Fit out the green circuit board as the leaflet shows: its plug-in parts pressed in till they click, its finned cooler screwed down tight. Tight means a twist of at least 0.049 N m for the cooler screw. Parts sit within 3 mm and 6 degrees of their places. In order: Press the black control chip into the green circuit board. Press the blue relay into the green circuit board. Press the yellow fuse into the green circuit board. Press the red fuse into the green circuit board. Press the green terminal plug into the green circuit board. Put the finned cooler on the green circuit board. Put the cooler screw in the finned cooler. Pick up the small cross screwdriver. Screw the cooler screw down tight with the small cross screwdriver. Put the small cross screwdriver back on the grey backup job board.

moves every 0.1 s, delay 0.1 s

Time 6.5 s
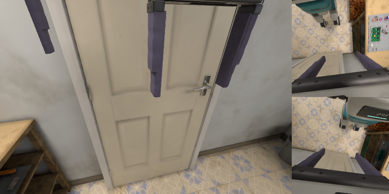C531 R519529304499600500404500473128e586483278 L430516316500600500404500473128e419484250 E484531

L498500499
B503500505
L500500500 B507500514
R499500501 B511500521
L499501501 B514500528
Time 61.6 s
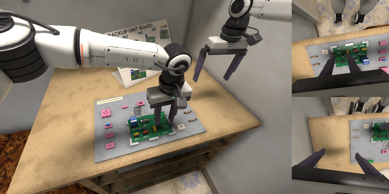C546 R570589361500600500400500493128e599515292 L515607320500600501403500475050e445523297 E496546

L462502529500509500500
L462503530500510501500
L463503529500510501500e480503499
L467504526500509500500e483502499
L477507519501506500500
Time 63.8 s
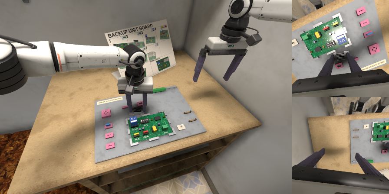C546 R570589361500600500400500493128e599515292 L489619341500600500400500498050e430532298 E496546

hold
L500500500500500500460
L500500500500500500460
L500500500500500500460
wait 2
L500500500500500500465
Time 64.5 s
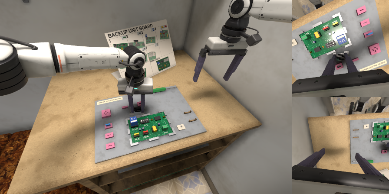C546 R570589361500600500400500493128e599515292 L489619341500600500400500498033e430533298 E496546

hold
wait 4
L500490500
L500480500500499500500
L501478500500496500500
L502482499500491500500
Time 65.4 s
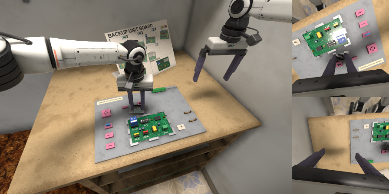C546 R570589361500600500400500493128e599515292 L489614341500600500400500497033e430530298 E496546

L504487498500481500500
L507490497500470500500
L510494495500458500500
L512497495500449500500e510491499
L512499495500451500500e511491499
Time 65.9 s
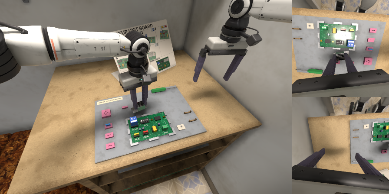C546 R570589361500600500400500493128e599515292 L493608339500600500417500444033e431526298 E496546

L510500496500456500500
L509500496500458499500
L509500496500458499500
L510501495500458500500
L510501496500458500500
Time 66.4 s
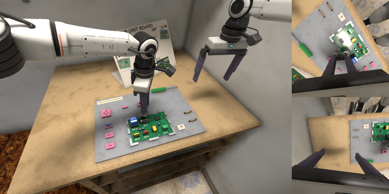C546 R570589361500600500400500493128e599515292 L498608337500600500487500401033e436522297 E496546

L510500496500458500500
L509500495500459500500e511491498
L509500496500459500500
L510500496500458500500
L509501496500458500500
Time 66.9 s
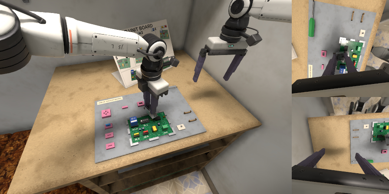C546 R570589361500600500400500493128e599515292 L503608334500600500562500422033e442519296 E496546

L510501496500459500500
L510500496500459500500
L509500495501458500500
L509501495501457500500
L510502495500459500500
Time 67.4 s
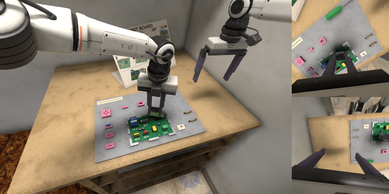C546 R570589361500600500400500493128e599515292 L509609332500600501600500490033e448516295 E496546

L507503498500471500500
L503505499500485500500
L500504500
L500503499e496506502
L500502500500500500500
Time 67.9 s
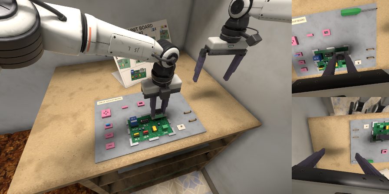C546 R570589361500600500400500493128e599515292 L511611331500600500596500527033e452515294 E496546

L500501500
hold
hold
L500501500
hold
hold
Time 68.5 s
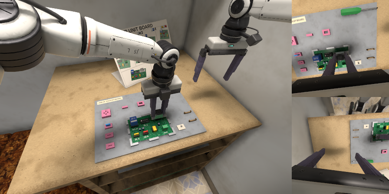C546 R570589361500600500400500493128e599515292 L511611331500600500596500527033e451517295 E496546

hold
L500502500500499500500
L499505500
L499507501
L500507500
L500506500
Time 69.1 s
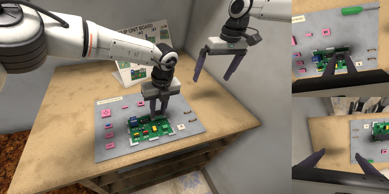C546 R570589361500600500400500493128e599515292 L511613331500600500596500528033e451518295 E496546

L500505500
L500503500
hold
hold
L500500500499500500513
hold
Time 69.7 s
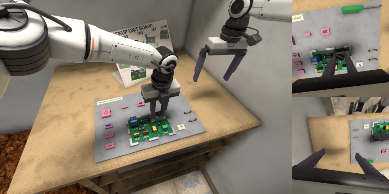C546 R570589361500600500400500493128e599515292 L511615331500600500596500528033e451519295 E496546

hold
hold
hold
hold
R499501499500501500460 L500499500
R493504492500508500460 L500489500
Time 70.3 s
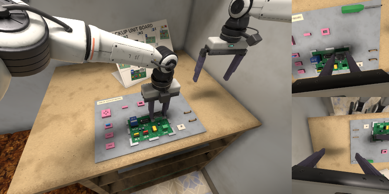C546 R570589361500600500400500493128e599515292 L511615331500600499596500528046e451520295 E496546

R487508484500516500460 L498479500
R479514474500525500500 L486474498
R472518466500533500460 L473475495
R468520462499537500460 L460479494
R467520462499538500460 L452485492
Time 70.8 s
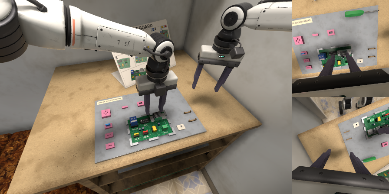C546 R560595350501600501405500530073e602513289 L505605330500600500596500528046e444512294 E496546

R468521462500538500470 L449488491
R469521462500538501500e501506502 L448488491500500500500
R469520462500538501500e498508505 L448487491
R471520464499535501500e491502507 L449488491
R478518475500525501500 L448488491
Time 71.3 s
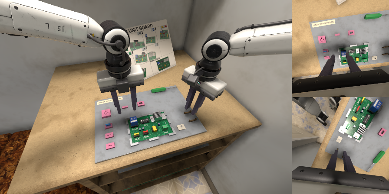C546 R543606329501600500448500585023e602514290 L477597325501600501596499528046e418503287 E496546

R488517486500515500500 L448488492
R495511494499507500500 L450488492e463496474
R499505499 L452489492e464502475
R500501500500500501500 L462491493e468510481
R500501500 L473494495
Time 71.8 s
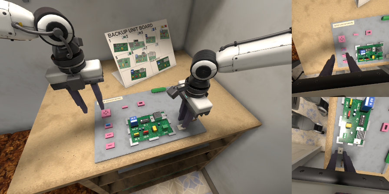C546 R536613321501600500472501596023e598515293 L450590321501600501596499528046e395501273 E496546

L486497498
hold
L500500500
L500500500
hold
